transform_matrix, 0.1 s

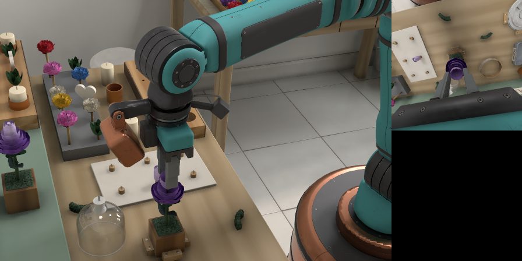R 708 369 178, 0 0 -100, -27 96 0, 30. Camera 765 1137 835, -11 -80 -59, -99 10 5
matrix: -0.963 -0.269 -0.004 0.708 -0.269 0.963 -0.003 0.369 0.005 -0.002 -1.000 0.178; gripper: 0.030

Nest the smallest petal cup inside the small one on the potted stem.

matrix: -0.963 -0.269 -0.002 0.708 -0.269 0.963 -0.003 0.369 0.003 -0.002 -1.000 0.172; gripper: 0.028
